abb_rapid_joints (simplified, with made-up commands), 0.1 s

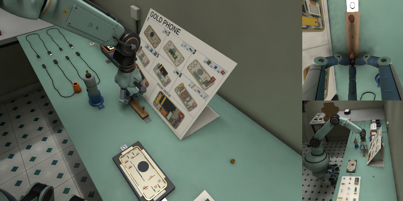R joints 29 35 87 7 49 -148, 467 -272 23, 0 0 -100, -41 91 0, 16, tips 0 -16 132, 14 8 132, -14 8 132. Torso joints 192. Base. Camera 20 -491 561, 64 19 -75, 29 -96 1
MoveAbsJ [29.1,35.4,86.8,7.1,48.8,-147.6], v10, fine, tool0;
g_MoveTo 15.7;
Set_thumb [0.0,-16.2,132.2];
Set_index [13.7,7.6,132.1];
Set_middle [-13.7,7.6,132.1];
Set_torso [191.5];
Set_base [0.0,0.0,0.0];

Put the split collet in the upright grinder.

MoveAbsJ [29.0,36.1,87.4,7.2,47.5,-147.7], v80, fine, tool0;
g_MoveTo 15.8;
Set_thumb [0.0,-15.8,131.7];
Set_index [14.2,7.7,132.3];
Set_middle [-14.2,7.7,132.3];
